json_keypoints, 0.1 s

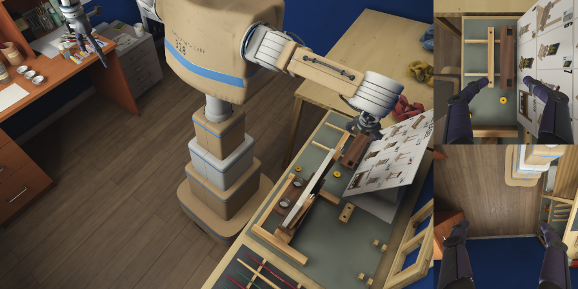R 337 -231 541, 0 0 -100, 0 100 0, 126, tips 0 -74 146, 0 74 147. L -233 550 197, -38 -5 -92, -14 99 1, 63, tips 0 40 146, 0 -39 147. Base. Camera 643 673 1100, -41 -46 -79, -68 73 -6
{"right": {"points": [337.5, -231.3, 661.3, 337.3, -304.1, 541.2, 337.4, -158.0, 541.5], "thumb": [0.0, -74.4, 146.1], "index": [0.0, 73.6, 146.7]}, "left": {"points": [-188.0, 555.8, 308.4, -239.2, 591.2, 197.8, -227.5, 509.5, 197.0], "thumb": [0.0, 40.1, 145.8], "index": [0.0, -39.0, 146.6]}, "base": [0.0, 0.0, 0.000]}

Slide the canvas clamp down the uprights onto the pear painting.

{"right": {"points": [337.5, -231.3, 661.3, 337.3, -304.1, 541.2, 337.5, -158.0, 541.5]}, "left": {"points": [-202.3, 556.5, 250.7, -261.2, 592.8, 144.2, -251.0, 510.5, 142.8], "thumb": [0.0, 40.3, 145.8], "index": [0.0, -38.6, 146.7]}}
